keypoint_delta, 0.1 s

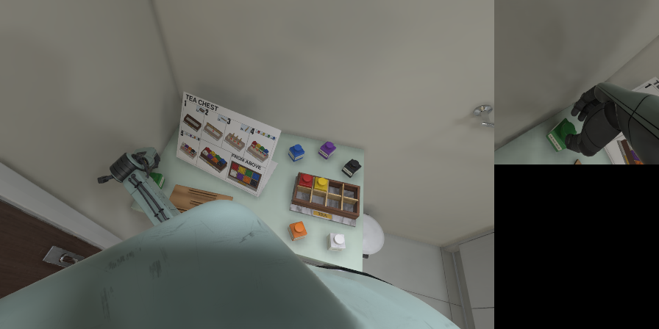R -379 794 482, 0 100 3, -18 -3 98, 39, tips 19 27 148, 31 85 150, 8 85 150, -13 48 79. Base. Head 62 57. Camera 893, 0 84 55, 100 0 0

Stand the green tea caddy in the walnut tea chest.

R502514501t500500500m500499500r500500500 B500500500 E500500
